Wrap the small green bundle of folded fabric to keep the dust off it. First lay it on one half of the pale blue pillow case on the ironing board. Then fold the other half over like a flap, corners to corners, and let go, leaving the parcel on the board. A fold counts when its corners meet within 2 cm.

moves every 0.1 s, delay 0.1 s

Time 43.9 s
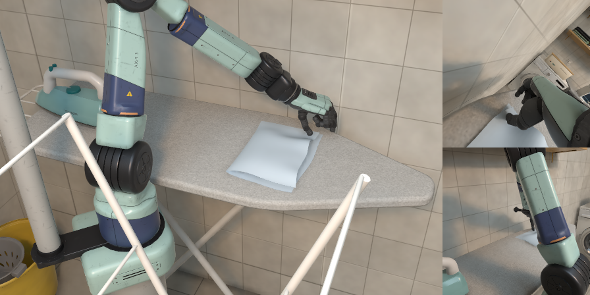C535 R553700549521598499598479496027t516518625i515577626m507544574r490540566l479539559e443595529

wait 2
R501498500
R501494499t498500500
R500484499
R498474498500500500500t499499500
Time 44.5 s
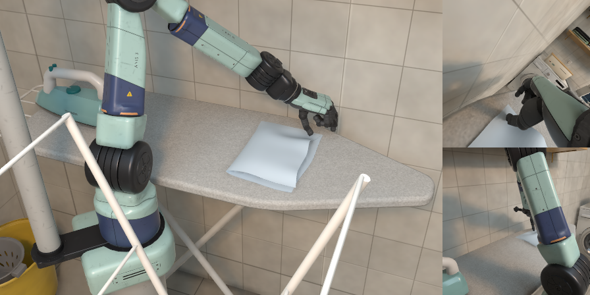C535 R553699549521598499598479496028t515518625i515577626m507544574r490540566l479539559e443594529

R492464492501501501500t500499500
R485459485501504503500
R475462476501506504500
R467469470501508505500
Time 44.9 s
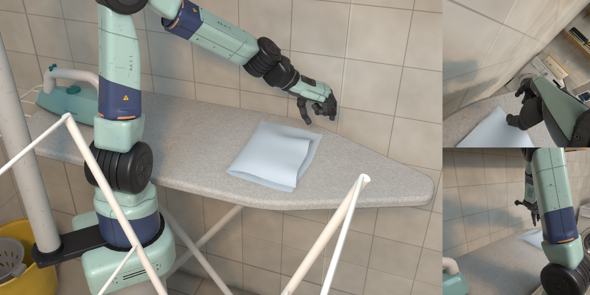C535 R550687546520598499598480493028t514517625i515577626m507544574r490540566l479539559e441589517

R462476465501509506500
R461479464501510506500
R461481463501510507500
R460481463501510507500
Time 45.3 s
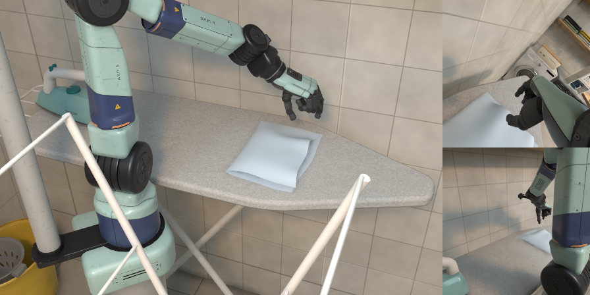C535 R538679535514599499598486483029t514517625i515577626m507544574r490540566l479539559e433585495

R460481462501511507500
R460481462501511506500
R462482463501510506500e480514438
R464483465501509506500e481516444
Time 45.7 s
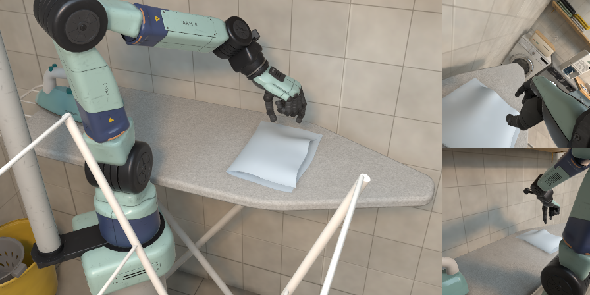C535 R525672522507600499595493471029t514517625i515577626m507544574r490540566l479539559e427587473

R470486471501508506500e485515455
R476489478500506504500
R486493487500504503500
hold
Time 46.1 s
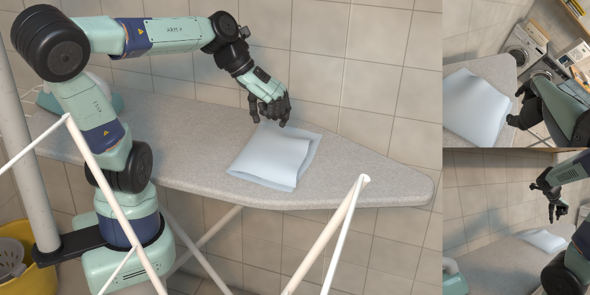C535 R515668512501600500593499463029t514517625i515577626m507544574r490540566l479539559e421592457

hold
hold
hold
R503504497499504499500
R507509494498508498500
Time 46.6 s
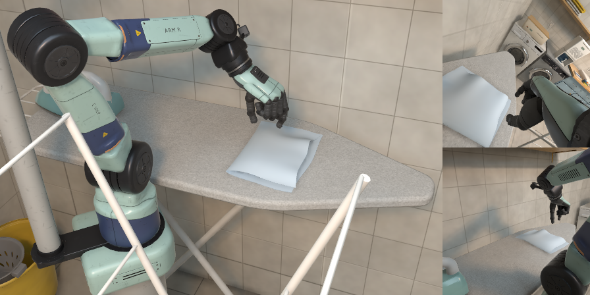C535 R515667511500600500593500462029t514517625i515577626m507544574r490540566l479539559e420593455

R511515490497514497500
R515519487496518496500
R517522485496521495500
R518524484496522495500
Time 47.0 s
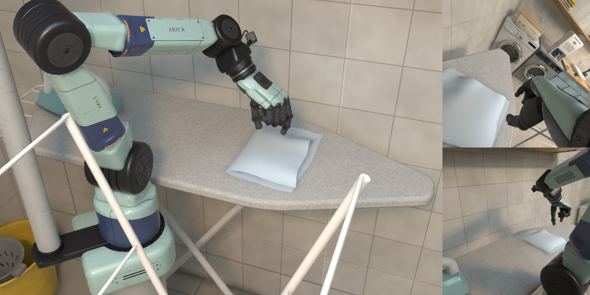C535 R518671509503600497587496451029t514517625i515577626m507544574r490540566l479539559e421590462

R519524483496523495500
R519524483495523495500
R519523484495523495500
R518524484495523495500
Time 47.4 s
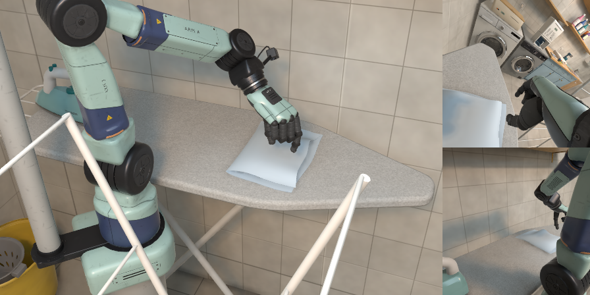C535 R524679503507599491571489430029t514517625i515577626m507544574r490540566l479539559e427586480

R517528484496523495500
R514532485496522496500
R510533488497518497500
R506531490497514498500
